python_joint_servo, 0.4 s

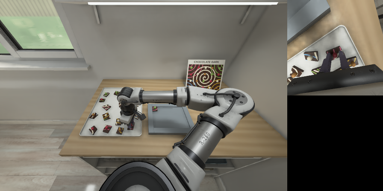R joints 66 105 -89 136 -79 80 7, 570 20 28, 0 0 -100, -89 46 1, 25. Torso joints 596. Base. Head -8 42. Camera 253 -12 534, 74 -10 -67, -14 -99 0
arm.servo_j([1.146, 1.829, -1.561, 2.381, -1.379, 1.388, 0.126])
arm.gripper.move(0.025)
torso.move(0.596)
base.move(0.000, 0.000, 0.000)
head.move(-0.142, 0.733)

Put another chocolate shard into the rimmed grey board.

arm.servo_j([1.146, 1.828, -1.564, 2.382, -1.382, 1.387, 0.127])
arm.gripper.move(0.008)
